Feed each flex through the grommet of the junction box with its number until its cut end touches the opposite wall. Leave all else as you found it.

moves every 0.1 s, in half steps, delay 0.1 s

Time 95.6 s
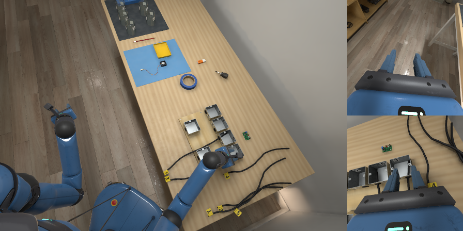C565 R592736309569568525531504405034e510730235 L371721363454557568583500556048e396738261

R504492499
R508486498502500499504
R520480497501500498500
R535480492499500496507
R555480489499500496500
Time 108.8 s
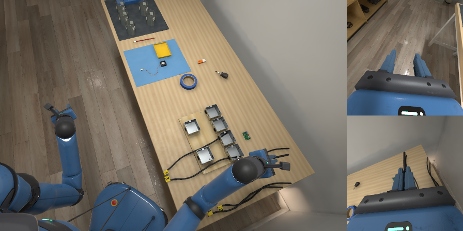C565 R605679296577557528525514404007e530714250 L371721363454557568583500556048e396738261

R405500563493496498500
R404498564493494498500
R404498564493494498500
R405500563493496498500
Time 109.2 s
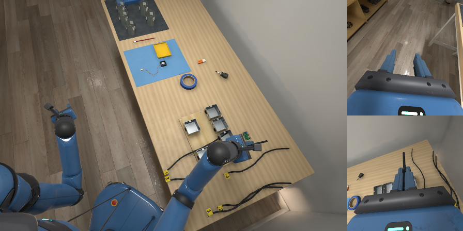C565 R584679310577557528529508405007e517714258 L371721363454557568583500556048e396738261

R405500563493496498500
R404500564496494499500
R404500564496494499500
R404500564493494498500
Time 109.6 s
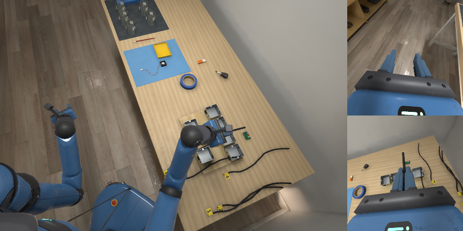C565 R563679324577557529532504405007e504712265 L371721363454557568583500556048e396738261

R404500566493494498500
R404500566495496497500
R404500564495496497500
R404500564493494498500
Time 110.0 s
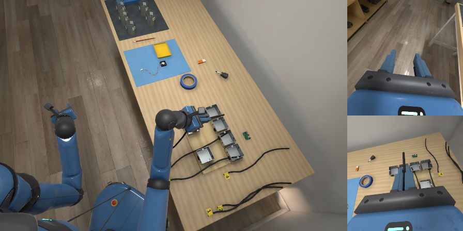C565 R542680339578556528535498406007e491707272 L371721363454557568583500556048e396738261

R407502561494494500500
R418512556496494499500
R430524548496496499500
R447542540498496499500
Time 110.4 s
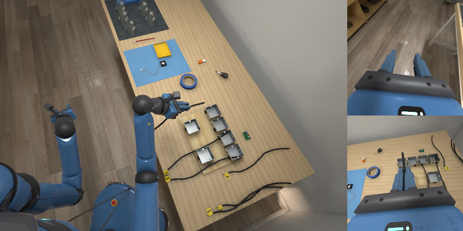C565 R522682352578556529539493408007e481702276 L371721363454557568583500556048e396738261

R462556529498496499500
R481574520
R493588512
R507594509
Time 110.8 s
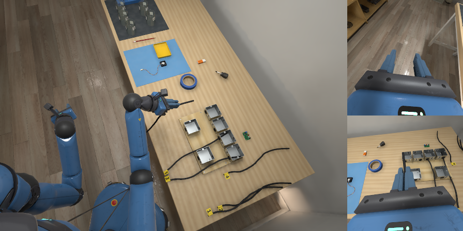C565 R515696358578556529540491409007e479706273 L371721363454557568583500556048e396738261

R517592508
R527588509
R535584513
R544576517
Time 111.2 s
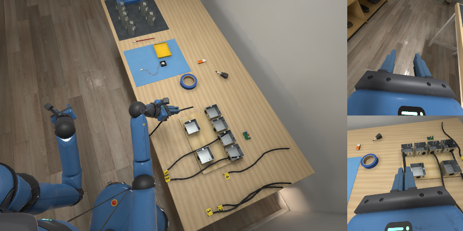C565 R520716360578556529540491409007e482711268 L371721363454557568583500556048e396738261

R551568519
R551562519
R547556518
R540550516
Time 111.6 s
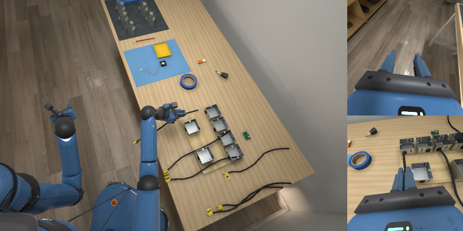C565 R531731364578556529540491409007e487711269 L371721363454557568583500556048e396738261

R530546512
R521540507
R512532505
R505524503
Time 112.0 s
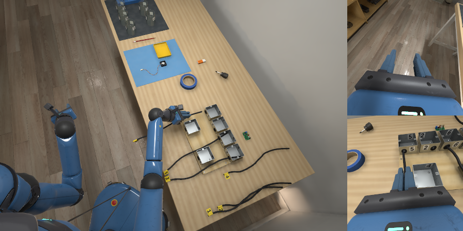C565 R537741367578556529540491409007e489710270 L371721363454557568583500556048e396738261

R502518501
R502514499
R502508499
hold
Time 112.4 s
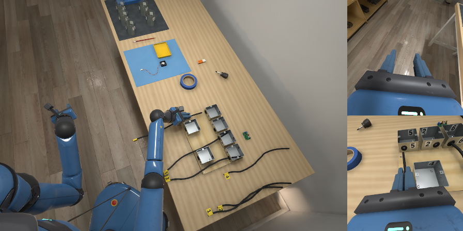C565 R537745367578556529540491409007e490710270 L371721363454557568583500556048e396738261

R500500500
hold
hold
R504498501500502500500
R511496503502504499500
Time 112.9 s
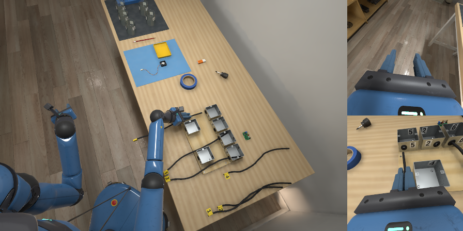C565 R537746367578556529540491409007e490709271 L371721363454557568583500556048e396738261

R516494504502506499500
R514496505501506498500
R507496502
hold
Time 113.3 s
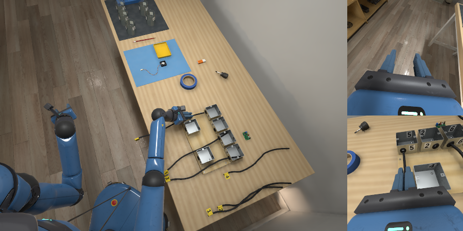C565 R540745368579555526536492407007e491706273 L371721363454557568583500556048e396738261

hold
hold
hold
R500500500
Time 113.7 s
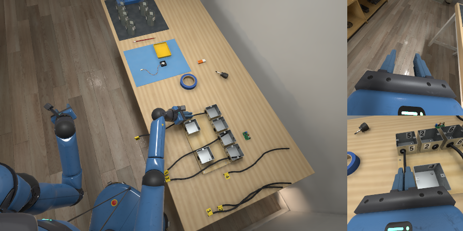C565 R540745368579555526536492407007e491707273 L371721363454557568583500556048e396738261

hold
hold
hold
hold
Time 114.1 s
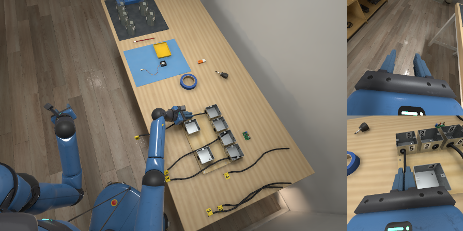C565 R540745368579555526536492407007e491707273 L371721363454557568583500556048e396738261

R499502504501498502500
R496504509501496502500
R498502507501496502500
hold
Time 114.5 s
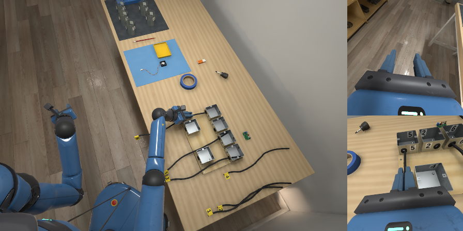C565 R540745369578556528538493408007e491706273 L371721363454557568583500556048e396738261

hold
hold
hold
R503500503
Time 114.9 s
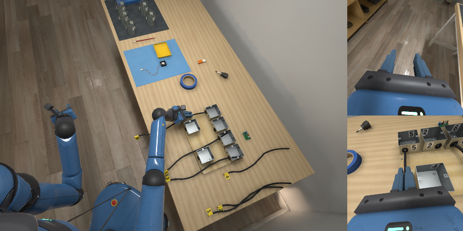C565 R540745369578556528539493408007e491706273 L371721363454557568583500556048e396738261

R507500504
R509500504500498500500
R509500502
R509500502
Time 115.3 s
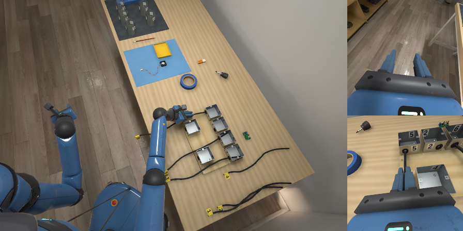C565 R541746370578556529539493408007e492706273 L371721363454557568583500556048e396738261

hold
hold
R500500500
hold
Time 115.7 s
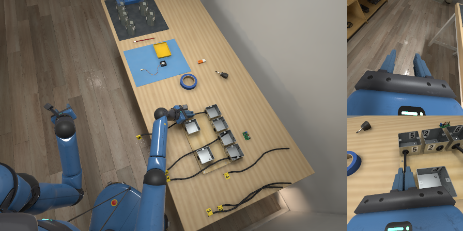C565 R542746370578556529539493408007e492705274 L371721363454557568583500556048e396738261

hold
hold
R502504499
R504508501
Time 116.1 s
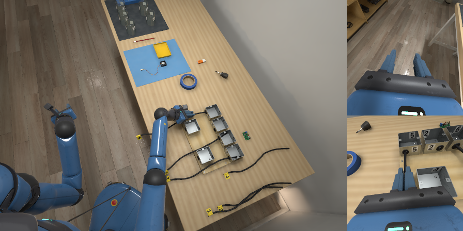C565 R542746370578556529539493408007e492705274 L371721363454557568583500556048e396738261

R511510501501500502500
R516510504504500505500
R524506506506500507500
R531500508508498508500
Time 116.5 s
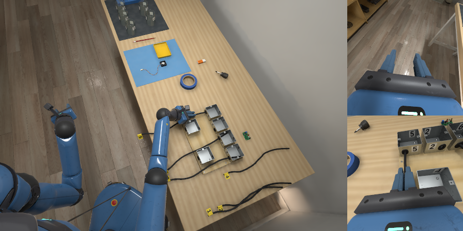C565 R546748371576557530539496408007e494704274 L371721363454557568583500556048e396738261

R536496509509496510500
R536496509507496511500
R535498507505494509500
R531500506505492509500
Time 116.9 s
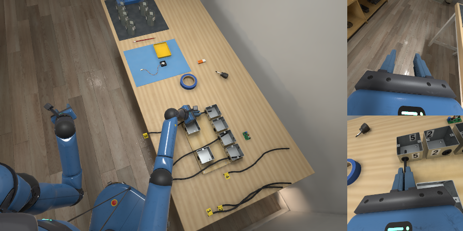C565 R554747373570561536542504410007e500705274 L371721363454557568583500556048e396738261

R524500506504494507500
R516498504504496505500
R509498502
hold
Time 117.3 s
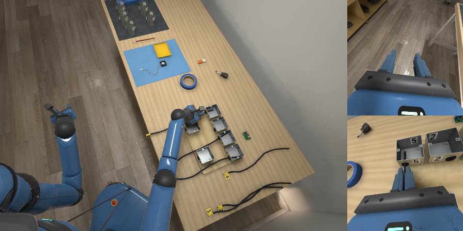C565 R557748374566564540545508411007e502705273 L371721363454557568583500556048e396738261

hold
R514502505504494501509
R521504507506490500500
R521502507504494501500
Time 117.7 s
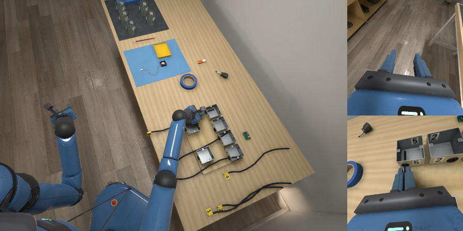C565 R559748375564563543548510413007e504706271 L371721363454557568583500556048e396738261

R512500505
R507498504502500499509
hold
R507500504501500498509
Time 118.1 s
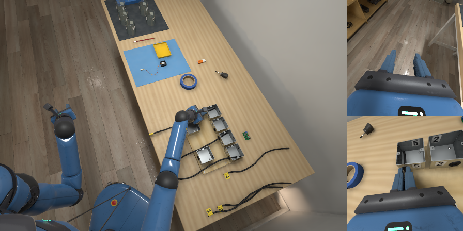C565 R560748375563563545549511414008e504706272 L371721363454557568583500556048e396738261

R507500502499500498510
R504500501500500500509
hold
hold
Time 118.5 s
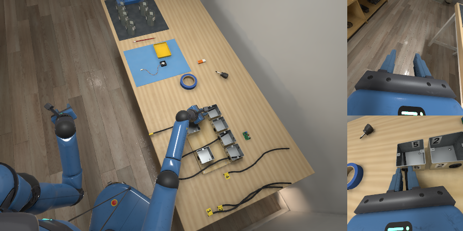C565 R561748376563563545549511414017e505705272 L371721363454557568583500556048e396738261

hold
hold
hold
R502496501
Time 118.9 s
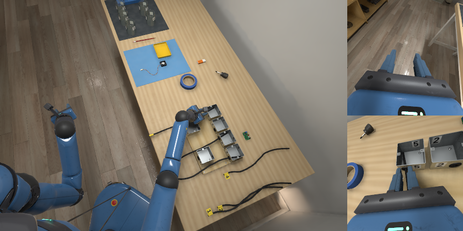C565 R561748376564563545549511414017e505705272 L371721363454557568583500556048e396738261

R502488501
R501474496
R499466490
R498466486
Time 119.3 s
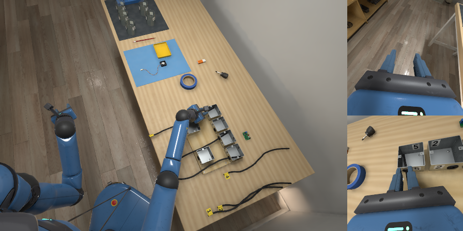C565 R561744375563563545549511414017e505707271 L371721363454557568583500556048e396738261

R498472486
R499486490
hold
hold
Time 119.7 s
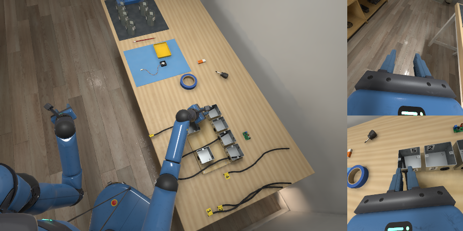C565 R561740373563563545549511414017e504709269 L371721363454557568583500556048e396738261

hold
R500490500
R499480498500500500504
R504470493
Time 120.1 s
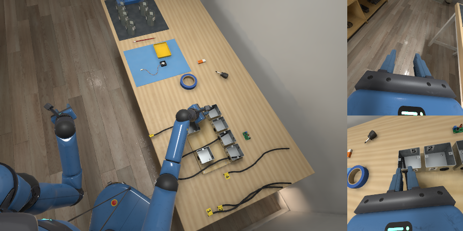C565 R561738373564563545549511414017e504708269 L371721363454557568583500556048e396738261

R512466484499502498507
R523466469499504498500
R531470454499504498500
R541478439499506498500
